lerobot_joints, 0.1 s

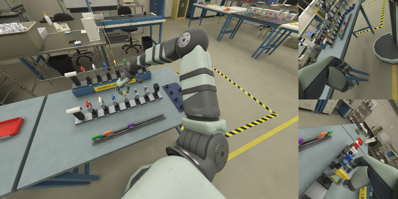R joints 137 31 11 90 -10 -40 -75, 544 -218 145, 0 2 -100, 39 92 1, 25, tips 13 20 104, 20 58 105, 6 58 105, -8 34 55. L joints 157 26 -90 115 -65 -47 -100, 197 482 159, -8 9 -99, -61 79 12, 30, tips 13 -18 104, 17 -60 105, 3 -60 105, -11 -61 103. Torso joints 714. Base. Head -41 50. Camera 112 -50 602, 48 -42 -77, -66 -75 0
{"right_j1.pos": 136.8, "right_j2.pos": 30.8, "right_j3.pos": 11.0, "right_j4.pos": 90.3, "right_j5.pos": -10.1, "right_j6.pos": -39.8, "right_j7.pos": -75.3, "right_grip.pos": 31, "right_thumb_x.pos": 12.9, "right_thumb_y.pos": 20.2, "right_thumb_z.pos": 104.3, "right_index_x.pos": 19.7, "right_index_y.pos": 58.0, "right_index_z.pos": 105.5, "right_middle_x.pos": 5.8, "right_middle_y.pos": 58.1, "right_middle_z.pos": 104.9, "right_ring_x.pos": -8.1, "right_ring_y.pos": 33.9, "right_ring_z.pos": 54.9, "left_j1.pos": 157.0, "left_j2.pos": 26.4, "left_j3.pos": -89.6, "left_j4.pos": 115.2, "left_j5.pos": -64.9, "left_j6.pos": -47.2, "left_j7.pos": -100.2, "left_grip.pos": 37, "left_thumb_x.pos": 12.8, "left_thumb_y.pos": -18.0, "left_thumb_z.pos": 104.4, "left_index_x.pos": 17.5, "left_index_y.pos": -60.2, "left_index_z.pos": 105.4, "left_middle_x.pos": 2.9, "left_middle_y.pos": -60.3, "left_middle_z.pos": 105.5, "left_ring_x.pos": -10.9, "left_ring_y.pos": -61.1, "left_ring_z.pos": 102.5, "t1.pos": 713.8, "forward.pos": 0.0, "left.pos": 0.0, "turn_left.pos": 0.0, "pan.pos": -41.0, "tilt.pos": 50.4}

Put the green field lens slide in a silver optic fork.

{"right_j1.pos": 137.9, "right_j2.pos": 29.5, "right_j3.pos": 12.1, "right_j4.pos": 88.8, "right_j5.pos": -11.5, "right_j6.pos": -45.1, "right_j7.pos": -76.6, "right_grip.pos": 33, "right_thumb_x.pos": 13.0, "right_thumb_y.pos": 19.5, "right_thumb_z.pos": 104.3, "right_index_x.pos": 19.5, "right_index_y.pos": 58.4, "right_index_z.pos": 105.5, "right_middle_x.pos": 5.8, "right_middle_y.pos": 58.7, "right_middle_z.pos": 104.9, "right_ring_x.pos": -8.1, "right_ring_y.pos": 33.9, "right_ring_z.pos": 55.0, "left_j1.pos": 157.0, "left_j2.pos": 26.4, "left_j3.pos": -89.6, "left_j4.pos": 115.2, "left_j5.pos": -64.9, "left_j6.pos": -47.2, "left_j7.pos": -100.1, "left_grip.pos": 37, "left_thumb_x.pos": 12.1, "left_thumb_y.pos": -17.8, "left_thumb_z.pos": 104.5, "left_index_x.pos": 17.4, "left_index_y.pos": -60.4, "left_index_z.pos": 105.4, "left_middle_x.pos": 2.9, "left_middle_y.pos": -60.5, "left_middle_z.pos": 105.5, "left_ring_x.pos": -10.9, "left_ring_y.pos": -60.7, "left_ring_z.pos": 102.5, "t1.pos": 713.8, "forward.pos": -0.1, "left.pos": 0.0, "turn_left.pos": 0.0, "pan.pos": -41.0, "tilt.pos": 50.4}
